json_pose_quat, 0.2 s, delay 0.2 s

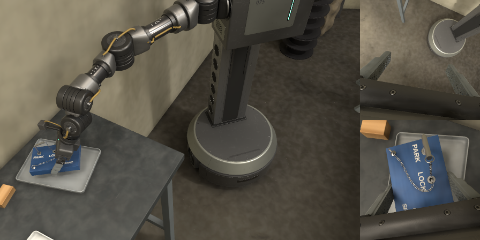R 388 -896 62, -8 -52 -85, -99 15 0, 100. L 592 71 280, -28 -36 -89, -80 60 1, 110. Camera 1132 -673 1047, -61 18 -77, 29 96 0
{"right": {"position": [0.388, -0.896, 0.062], "rotation": [0.209, 0.626, -0.729, 0.180], "gripper": 0.100}, "left": {"position": [0.592, 0.071, 0.280], "rotation": [0.213, 0.434, -0.869, 0.103], "gripper": 0.110}}

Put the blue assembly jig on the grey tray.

{"right": {"position": [0.387, -0.893, 0.049], "rotation": [0.211, 0.626, -0.729, 0.182], "gripper": 0.090}, "left": {"position": [0.591, 0.073, 0.280], "rotation": [0.214, 0.434, -0.869, 0.103]}}
